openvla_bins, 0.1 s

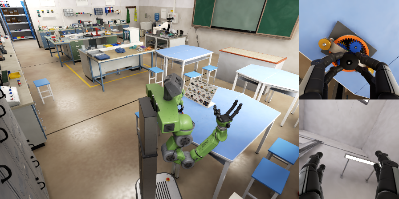R 462 40 985, -6 -80 -60, -96 22 -19, 126, tips 18 -74 147, 18 74 147, -18 74 147, -18 -74 147. L 344 130 1989, 0 87 49, 96 15 -25, 27, tips 19 21 145, 18 -21 145, -18 -21 145, -18 22 145. Base. Camera 1233, 0 -86 -51

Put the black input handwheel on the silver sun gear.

128 128 128 128 128 128 255 128 128 128 128 128 128 128 128 128 128 128 128 127 128 128 128 128 128 23 128 128 128 128 128 128 128 128 128 128 128 128 128 128 128
